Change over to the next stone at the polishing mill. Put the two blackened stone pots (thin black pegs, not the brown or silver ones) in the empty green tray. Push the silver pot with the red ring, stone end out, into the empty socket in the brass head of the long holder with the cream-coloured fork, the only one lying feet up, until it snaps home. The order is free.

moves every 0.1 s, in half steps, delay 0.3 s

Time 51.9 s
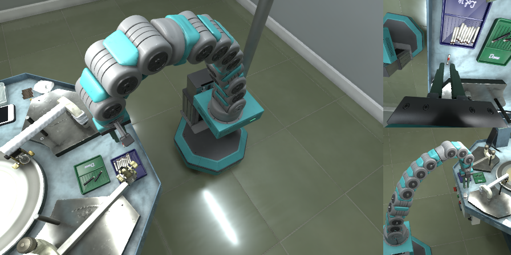C558 R449649329493599514412500453014e501579358

hold
hold
hold
R502506499
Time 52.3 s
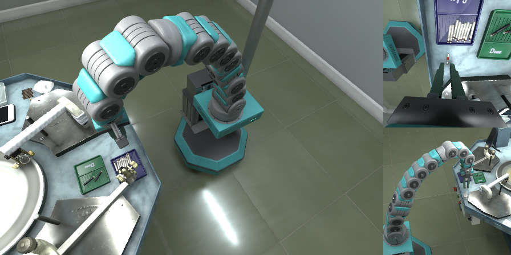C558 R449649329493599514410500456014e500580358

R502512499500500500486
hold
R501502502
hold
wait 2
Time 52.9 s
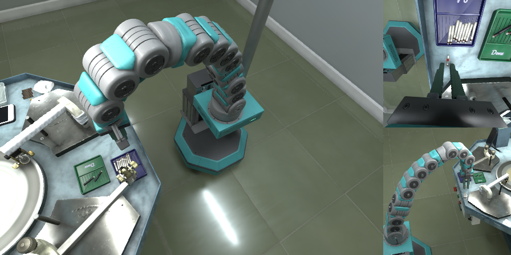C558 R449651329493599514410500456014e500580357

R502496499
R502484499
R502474499
R501476502
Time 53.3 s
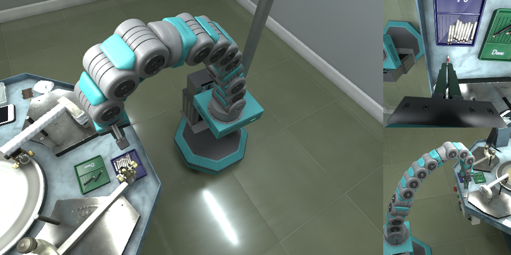C558 R449651329493599514410500456004e500580357

R501484502
hold
hold
hold
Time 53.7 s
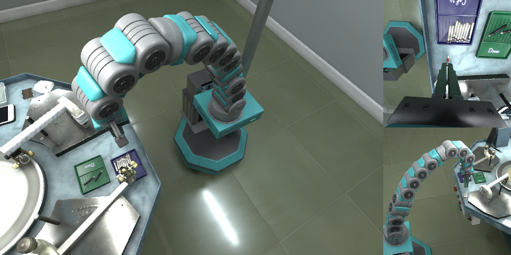C558 R449647329493599514410500456004e500579358

R502486489499490509500
R502472476498480518500
R504458460500468528500
R505448449499458537500
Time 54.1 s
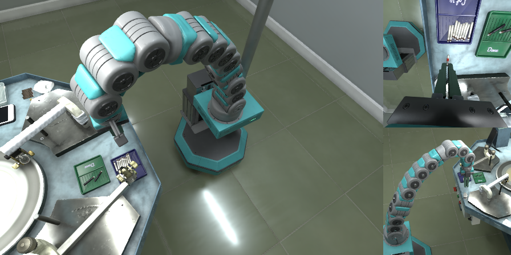C558 R449646328491599514411498454004e501579357

R506440440498452541500
R509438437499450543500e605492495
R512442436499450543500e604498500
R515444437498452541500
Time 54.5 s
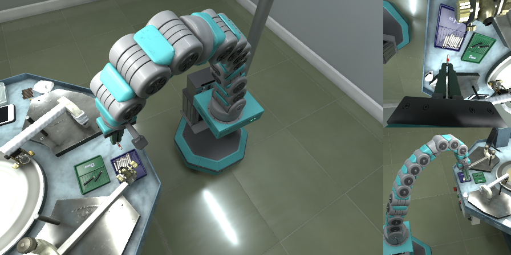C558 R449635318464593507432478430004e518575355

R515450448498458535500
R513464459498468529500
R508478476498482518500
R504492492498492507500
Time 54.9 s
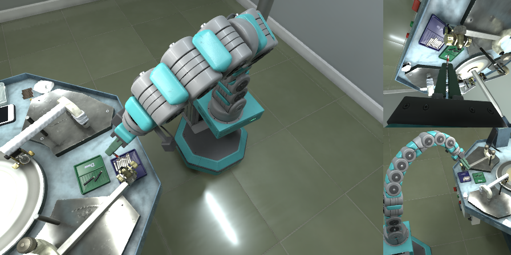C558 R452623304439578490468463413004e537575355

hold
R500498500
hold
R500498500
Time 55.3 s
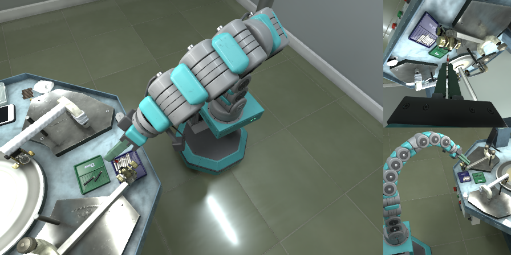C558 R453620301434573483479460411004e541575357

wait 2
R503504497500500500506
R504508492
R502508493
R499506496
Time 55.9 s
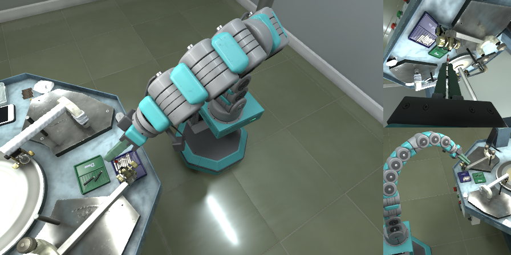C558 R453621300434573483479460411004e541575356

R500502500501500504500
R503498501502504510500
R505496502505508519500
R505494502506512528500
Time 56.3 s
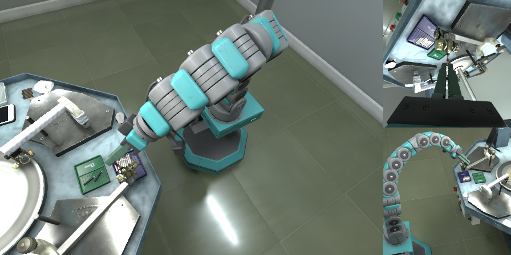C558 R453622299433572483479461410004e542576355

R506492504507514530500
R508492504507514530500
R507494502506512528500
R507496502505510524500
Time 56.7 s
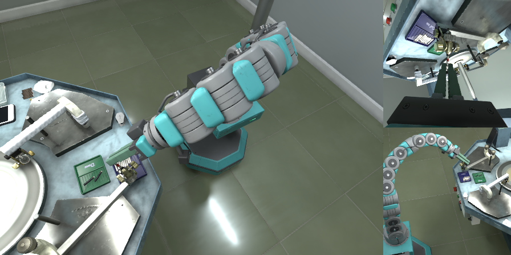C558 R454621299420560492480461410004e552584349

R505496502504506516500
R503498501
R501502502499500498500
R502504499498498494500
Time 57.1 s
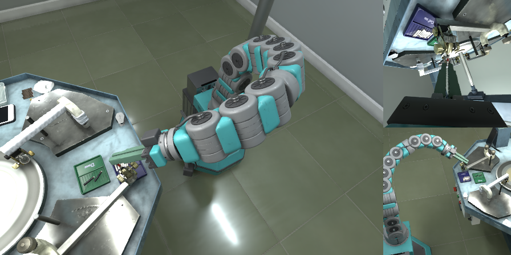C558 R456620299411545500480461410004e560594344

hold
hold
hold
hold
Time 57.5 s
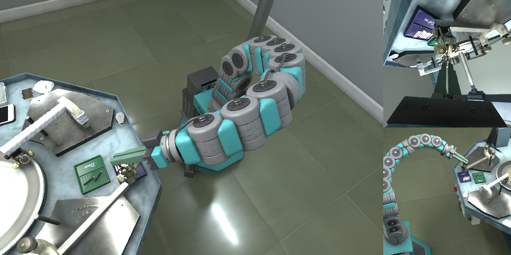C558 R456621299411546500480461410004e560593344

R499498503
R497498503
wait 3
R504504499500502500490
R505506496
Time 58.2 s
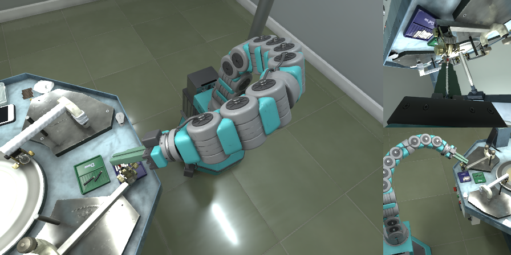C558 R456621299411547499480461410004e560593344

R507508495
R505506496500500500512
R504504499
hold
hold
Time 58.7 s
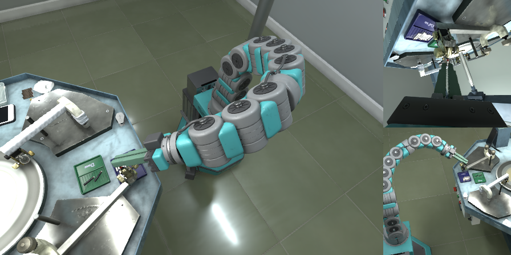C558 R457622298411546500479461410004e560594343

R500498500502500499540
R502496499509494497540
R506492500521488494540
R510492498534480489540
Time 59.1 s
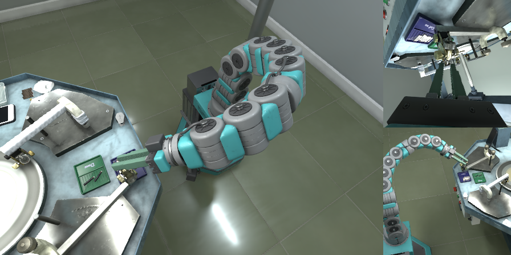C558 R458623298411546500479461410021e560594343

R511494496546474485536
R511496496551472483500
R512500493554470484500
R509508497554470484500
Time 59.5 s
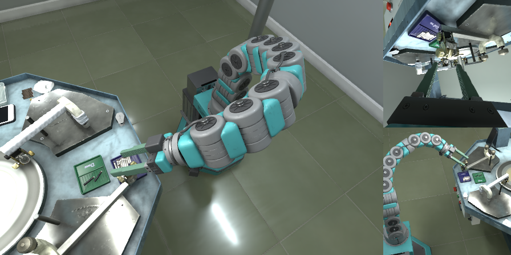C558 R459622297415552500488481403057e557589344

R511510494554470484500
R510512492554470484500
R510522492555470482500
R506518493553470482500
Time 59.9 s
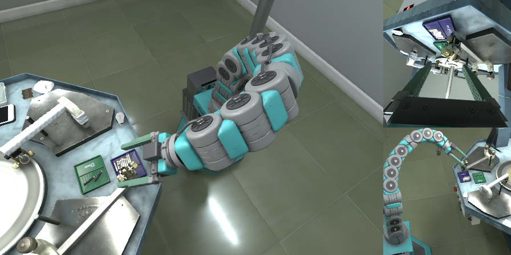C558 R462623296421561505510521403079e550585342

R498516501554472484500
R493514503552472485500
R491510503548472484500
R491508505538480488500
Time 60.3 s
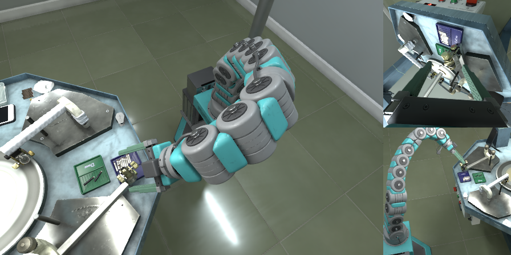C558 R463627294428568514536554424079e542587336

R495504504525486493466
R498502505514494497500
R499498503504498499500
R501498502
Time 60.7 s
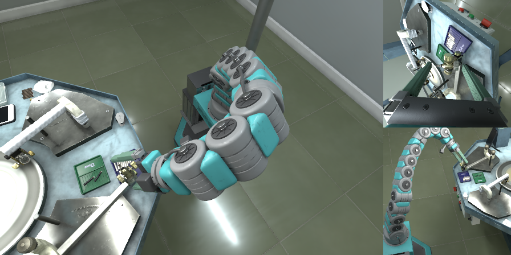C558 R462629294431569523553570452079e536590331

hold
hold
hold
hold
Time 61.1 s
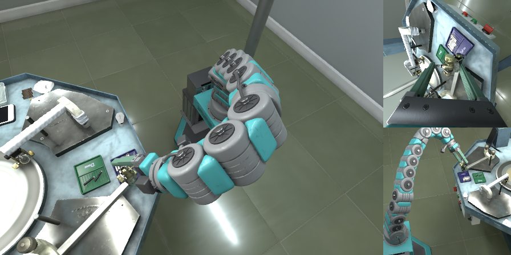C558 R461629294432569525555571456056e536590331

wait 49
R501498502500500500515
hold
hold
hold
hold
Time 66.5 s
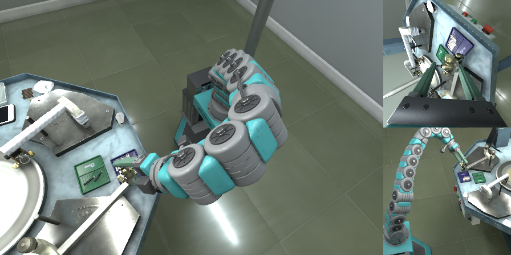C558 R462629294431568525555571456055e536590330

hold
R501496502
R502488493496498501500
R505478483493494505500
R508464476490488508500
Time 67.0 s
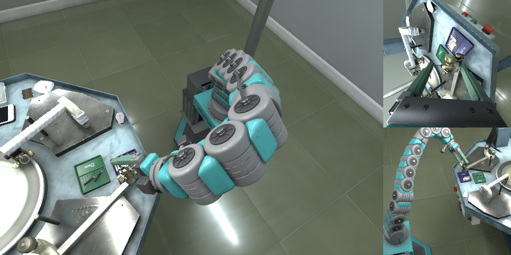C558 R461630294432569525555571456070e536590330

R507452472487482511500
R505446475485482512500
R505446479485482512500
R504456482488486509500
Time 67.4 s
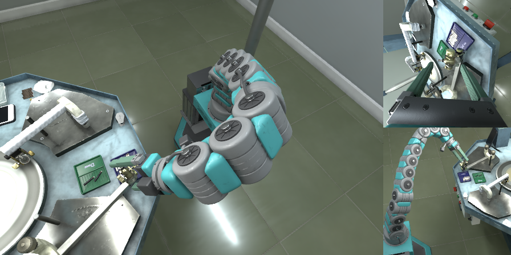C558 R462624290427567516555571456070e539588333

R502470489491490505500
R500484494495494504500
hold
hold
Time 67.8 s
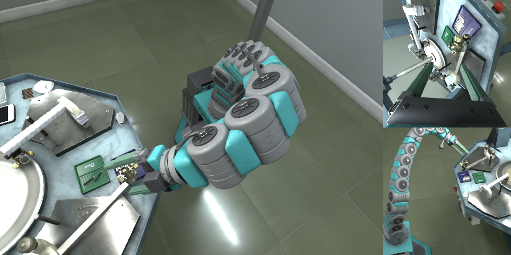C558 R463614285422562502555571455070e543584337

hold
hold
hold
R501498502
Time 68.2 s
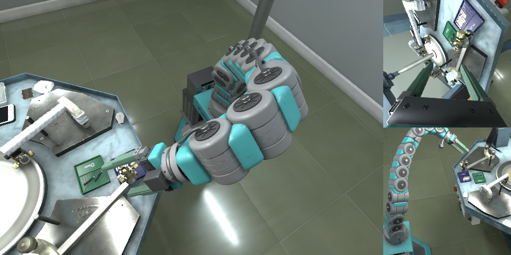C558 R463613284421561500555571455070e544583338

hold
hold
hold
hold
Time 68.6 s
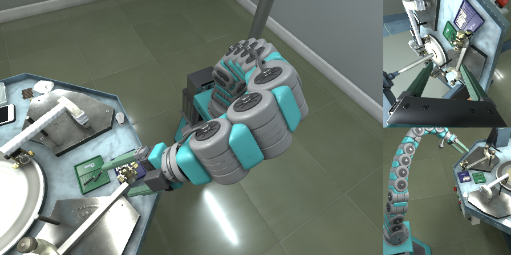C558 R463613284421561500555571455070e544583338

hold
hold
hold
hold
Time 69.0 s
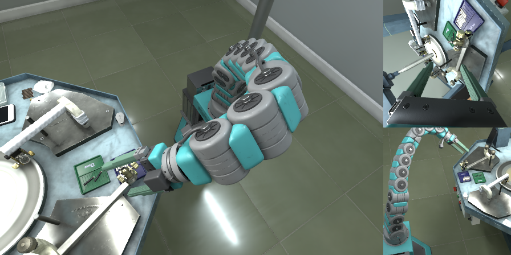C558 R463613284421561500555571455070e544583338

done
